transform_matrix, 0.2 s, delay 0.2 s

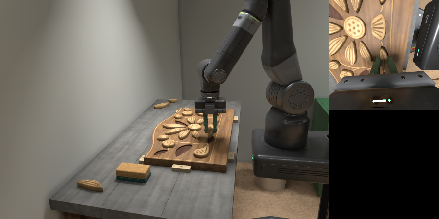R 325 44 864, 0 -1 -100, -100 -8 0, 20. Base. Camera 212 954 1259, 29 -90 -32, -96 -28 -7
matrix: 0.083 -0.997 -0.001 0.325 -0.997 -0.083 -0.006 0.044 0.006 0.001 -1.000 0.864; gripper: 0.020
base: 0.000 0.000 0.000

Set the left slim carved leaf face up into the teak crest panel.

matrix: 0.060 -0.998 -0.003 0.323 -0.998 -0.060 -0.005 0.048 0.005 0.004 -1.000 0.860; gripper: 0.012
base: 0.000 0.000 0.001
